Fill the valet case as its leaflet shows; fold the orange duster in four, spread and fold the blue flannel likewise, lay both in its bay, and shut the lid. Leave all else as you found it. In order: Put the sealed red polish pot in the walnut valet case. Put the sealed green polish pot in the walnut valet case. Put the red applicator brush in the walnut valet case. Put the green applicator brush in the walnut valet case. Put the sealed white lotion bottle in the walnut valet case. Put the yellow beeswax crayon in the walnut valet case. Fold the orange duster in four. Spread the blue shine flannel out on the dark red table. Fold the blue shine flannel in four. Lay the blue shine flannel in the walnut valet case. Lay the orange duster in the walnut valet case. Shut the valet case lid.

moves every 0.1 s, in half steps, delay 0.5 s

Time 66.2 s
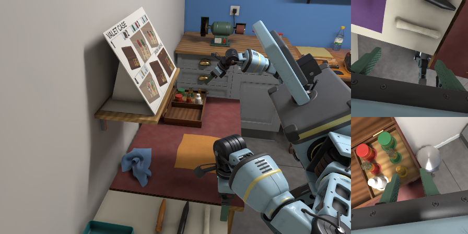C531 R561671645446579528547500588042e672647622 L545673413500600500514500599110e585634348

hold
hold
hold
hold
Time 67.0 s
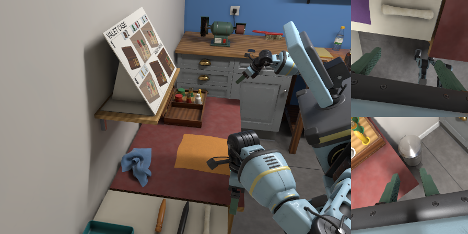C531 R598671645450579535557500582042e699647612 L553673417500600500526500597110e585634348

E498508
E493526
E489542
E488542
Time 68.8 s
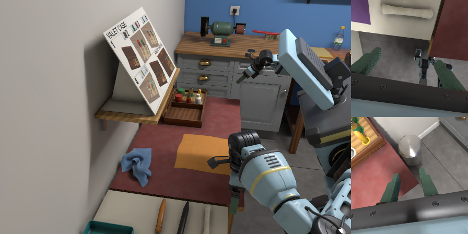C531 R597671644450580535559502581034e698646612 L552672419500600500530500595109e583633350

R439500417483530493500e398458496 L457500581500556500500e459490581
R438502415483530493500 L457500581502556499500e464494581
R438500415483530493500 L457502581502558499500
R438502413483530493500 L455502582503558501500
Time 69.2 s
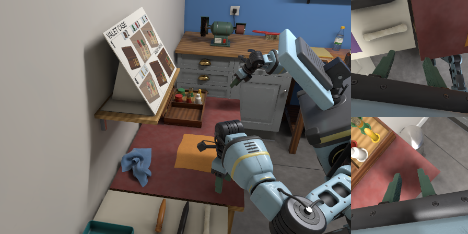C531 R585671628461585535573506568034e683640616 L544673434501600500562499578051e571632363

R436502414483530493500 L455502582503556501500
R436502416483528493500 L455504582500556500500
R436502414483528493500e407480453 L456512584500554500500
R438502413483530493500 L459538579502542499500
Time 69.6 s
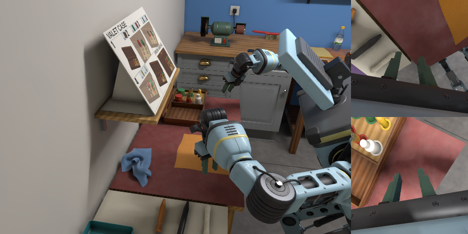C531 R571672607476592530588508546034e654630614 L534673454502600500592498540034e560631386

R436500414483530493500 L461564572503526501500e498526583
R435500412483530493500 L458578558501512502500e502530577
R436502414484528495500 L453576543e507532571
R436504414484528495500 L452558526
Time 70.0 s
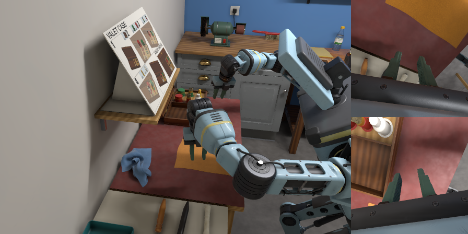C531 R557672588487597522597508524034e632625605 L524673472503600499600497498034e556632407

R436514416484526495500 L454536515
R443534422488520496500 L470516506
R448556431493514498500 L487506500
R451572447
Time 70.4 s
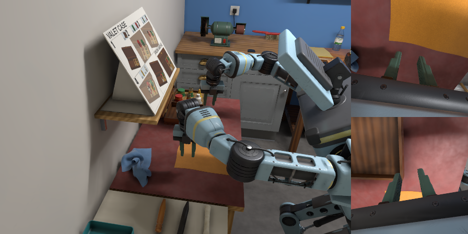C531 R545672572496599512600504504034e618624595 L516684486503600499598497481034e556636421

R452576463498502501500
R453562484 L500500500500500500500
R457540497
R473518502
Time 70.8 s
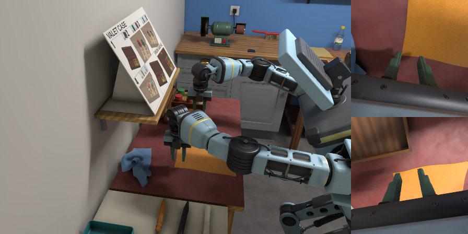C531 R532676553502600501599498485034e603627579 L508693490503600500598497481034e558641433

hold
hold
hold
hold
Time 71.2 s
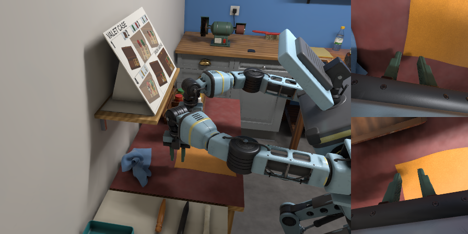C531 R521691545503600499598497481034e594636565 L507693490502600500598498481034e558641433

hold
R497520503503500501500 L498520501
R496538506 L498538501
R497544503 L498544501
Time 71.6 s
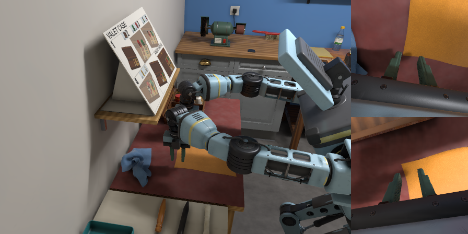C531 R518693545502600499598498481034e592638561 L507693490502600500598498481034e558641433

R499536503 L498534501
R500520500 L500520500
hold
L500506500
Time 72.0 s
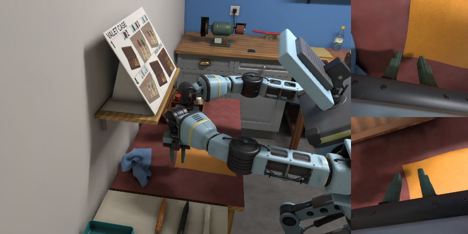C531 R517697545502600500598498481034e592640560 L507697490502600500598498481034e558643433

hold
R500504500500500500466 L500506500500500500466
hold
hold
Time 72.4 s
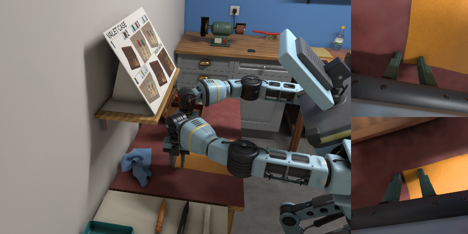C531 R517702546502600500598498481034e592642560 L507701490502600500598498481033e558645434

L499506498
hold
hold
hold
R500506500
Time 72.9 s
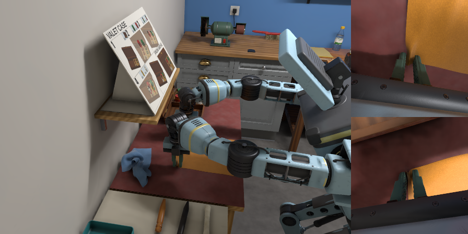C531 R517701546502600500598498481003e592642560 L507701490502600500598498481003e558645433

hold
hold
R502506499 L501506497
hold
hold
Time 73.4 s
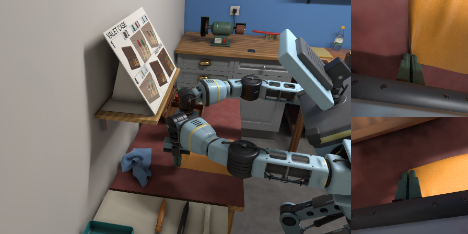C531 R517701546502600500598498481003e592642560 L507701490502600500598498481002e558645433

hold
hold
R504488499501500508500 L504488499501500510500
R510468499504500518500 L508470497502500520500
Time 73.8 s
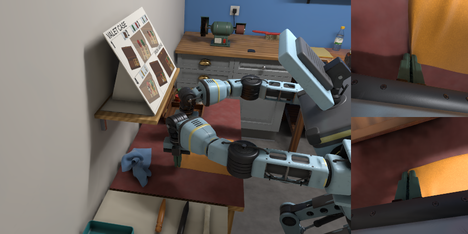C531 R518701546501600500598499481003e592642561 L507701490502600500598498481002e558645432

R518450498505500528500 L518450496505500528500e486464433
R527444493506500530500 L526444496506500530500
R539444491506500532500 L537444492506500532500
R551448488506498532500 L549448490508500531500
R565454485503498528500e556460562 L561454488507500527500
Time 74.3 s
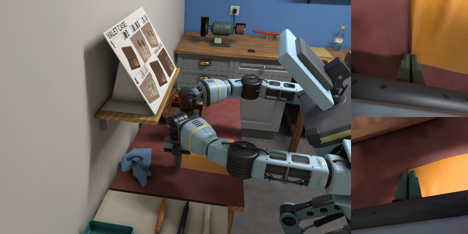C531 R518700545497600501598503481003e595639567 L508700490497600500598503481002e557644426

R572462483503500522500 L572462487504500524500
R576474481502500518500 L575472486502500520500e505472465
R577484483503500516500 L575482486503502516500
R578496483502500514500 L577494485502502512500
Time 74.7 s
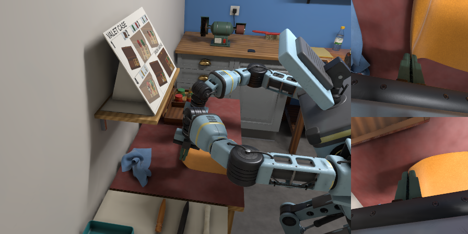C531 R525688544474596506595527482003e606631584 L514688488474597505595526482002e556636411

R580506482503500509500 L579504484501500510500
R580518482502500506500 L579516484500500506500
R577528483e521506518 L577528485501500502500e501506504
R569544486499500498500e510514511 L570544488e496512508
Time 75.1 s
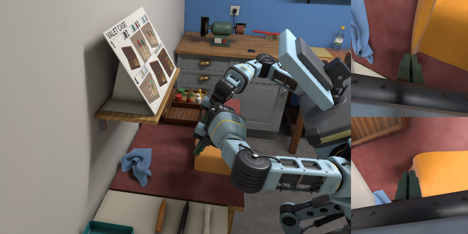C531 R540681541458590508589543483003e617625594 L530681485458590508589543484002e557631403

R559558487499500496500e502524506 L559556489499500496500
R543560490499500496500e497530503 L544560492
R528554495499498496500e494526502 L526552496499500496500
R514534498 L512534498
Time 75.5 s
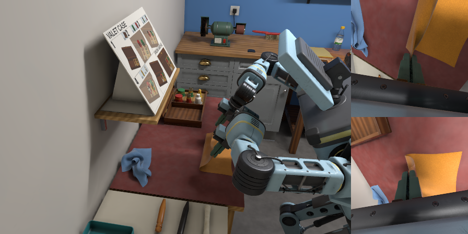C531 R556682538451587510585549484003e622626598 L545682482452587509586549484002e557631401

hold
L502502499
hold
hold
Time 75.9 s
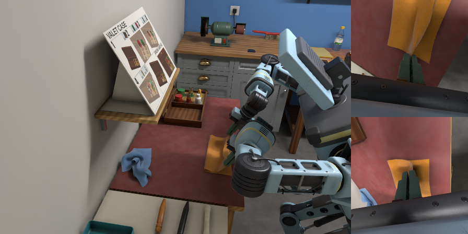C531 R568693535453588509586548483003e623630600 L558693480453588509586548484002e556635403

hold
R498500501
hold
R498500501
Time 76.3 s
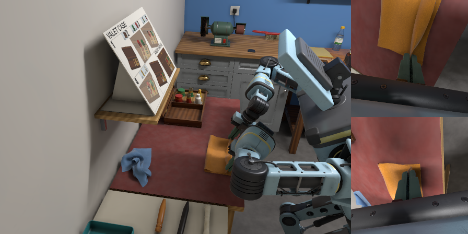C531 R570697535454588509587547484003e623633601 L559697479454588509587547483002e556638404

hold
hold
R500500500500500500538 L500500500500500500532
hold
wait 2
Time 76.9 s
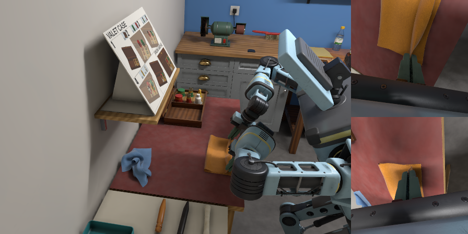C531 R570697535454588509587547484003e623633601 L559697479454588509587547483002e556638404

hold
hold
hold
R513486500 L511486494
R528466501 L523470488
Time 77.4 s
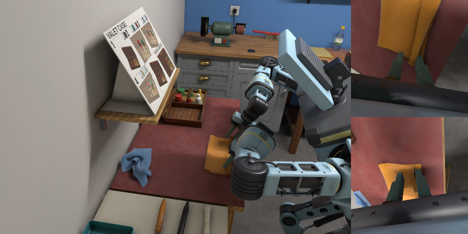C531 R570697535454588509587547484039e623633601 L559697479454588509587547483034e556638404

R527448493503492497500 L525444481502496499500
R514440479506478492500 L521424474503488497500
R495456460509464489500 L508418466506474492500
R479482444510454484500 L496422457506460487500e513454464
R470500436511448482500e450480456 L490430451508452485500
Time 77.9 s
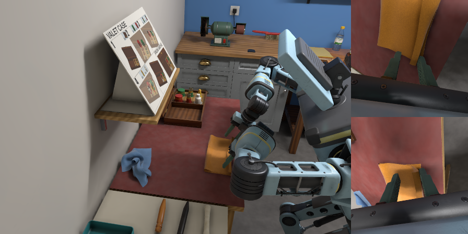C531 R571695535454588509587547484041e624631602 L561695479454588509587547483034e556636403

R470502434511446484500 L489440449510450484500
R470502436511446484500 L489458441510448484500e521472443
R472502435511448482500 L486476431510448484500e527476430
R470502436511448482500 L484488425510450484500e529494423
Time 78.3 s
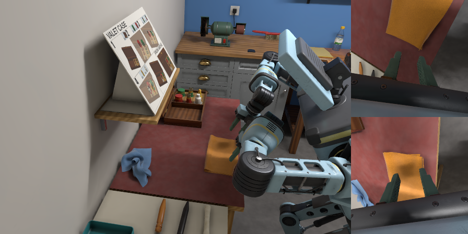C531 R573685529458591504591542504041e621625597 L565679472457590506590543497034e558627397

R470502436511446484500 L483498422510452484500e531514420
R471502438510446484500 L481500418510450484500e535520421
R474502439510448484500 L483502417508450485500e539518426
R472500440511448484500 L484502419508450485500
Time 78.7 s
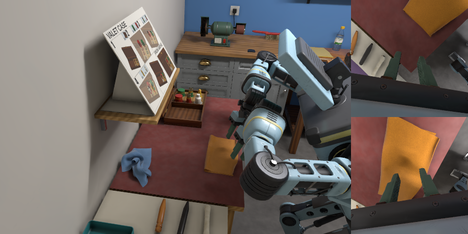C531 R567685515470595498586528543041e609622586 L562668460467594498588532534034e563621384

R471500438511446484500 L482502420510450484500
R470506436511446484500 L483500422510450484500
R468518435511450484500 L483500423508452485500
R472528446507464489500 L486500437506460487500
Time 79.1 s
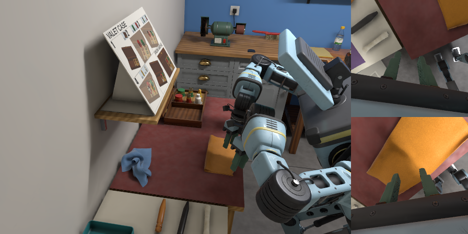C531 R561686501484599497565513575041e599623571 L558667443480598495572518567034e570625367

R481538460503482495500 L489500453506470492500
R489528480502494499500 L494500475503482495500
R496512493 L499500490
hold
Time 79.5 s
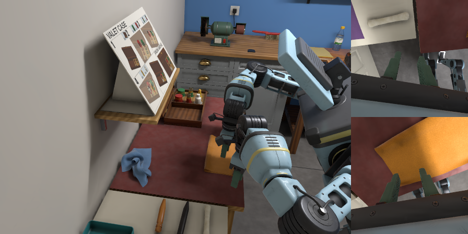C531 R555687487497600502532499595041e591627552 L555667426494600497544505590034e580630353

hold
R501512504498498501500
R504526505
R504532505
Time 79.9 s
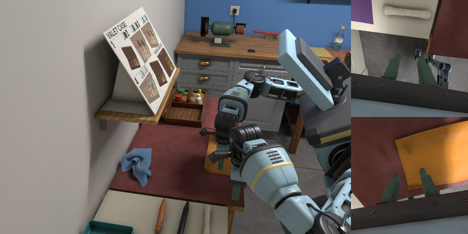C531 R551693480501600505519495598041e589631544 L553667417500600500526500596034e584632349

R503530501
R500528500
R500524500
R500514500
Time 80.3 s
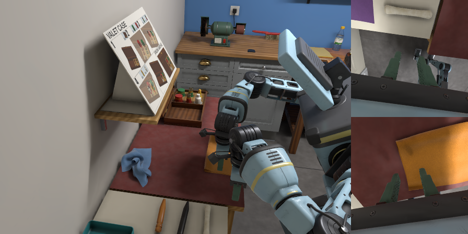C531 R551695480501600504518496598041e589632545 L553667417500600500526500597034e585632349

hold
hold
R500504500500500500460
hold
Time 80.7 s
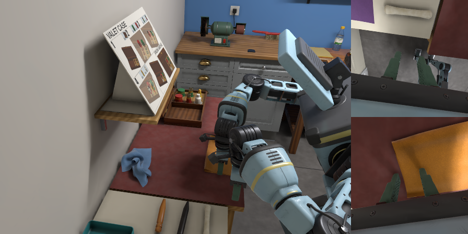C531 R552701480501600504518496598041e589636545 L553667417500600500526500597034e584632349

R501504502
hold
hold
hold
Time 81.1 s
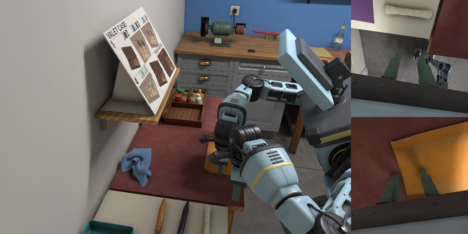C531 R552702480500600504518496598039e589636545 L553667417500600500526500597034e584632349

hold
hold
R501504502
hold
